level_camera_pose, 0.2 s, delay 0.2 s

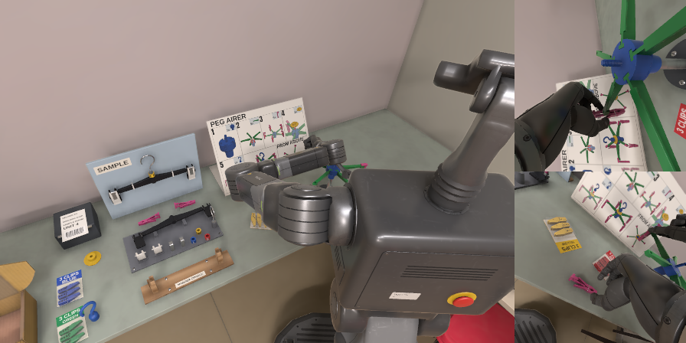R 210 858 674, 0 100 0, -45 0 89, 17, tips 15 24 125, 15 69 125, 6 44 74, -10 40 66, -21 39 60. L 186 761 899, -62 72 32, -45 1 -89, 8, tips 16 -31 124, 16 -63 126, 7 -44 66, -10 -42 58, -22 -41 53. Base. Camera 1709, 1 68 73, 100 -1 0
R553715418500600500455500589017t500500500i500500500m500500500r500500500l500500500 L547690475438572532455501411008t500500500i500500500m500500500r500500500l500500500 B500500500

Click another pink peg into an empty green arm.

Rl500500499 L547693475437570533454501411000t500495499i501506499
